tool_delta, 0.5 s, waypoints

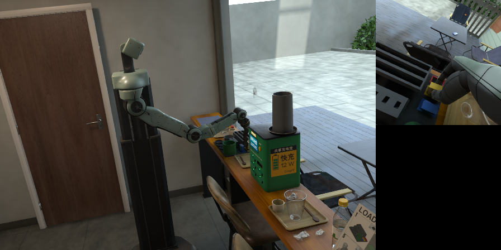R 340 816 2005, -23 95 20, 97 20 16, 6, tips 20 38 149, 21 73 150, 8 54 79, -14 51 70. Base. Camera 881, -3 31 95, 99 11 0

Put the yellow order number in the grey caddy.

R500500503491506497494t501506499i501494498m500500500r500500500 B500500500
